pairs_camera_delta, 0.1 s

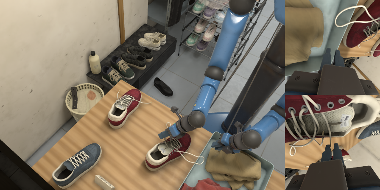R 100 201 1237, -63 42 65, -61 26 -75, 10. L 360 249 1210, -40 30 86, -78 -60 -16, 12. Base. Camera 2039, 2 -59 -81

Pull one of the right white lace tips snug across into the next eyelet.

R: position x=+0 y=+0 z=+0 rotation rx=+0.0 ry=-0.1 rz=+0.2 grip=+3 | L: position x=+0 y=+0 z=+0 | base forward=+0 left=+0 turn_left=+0.0
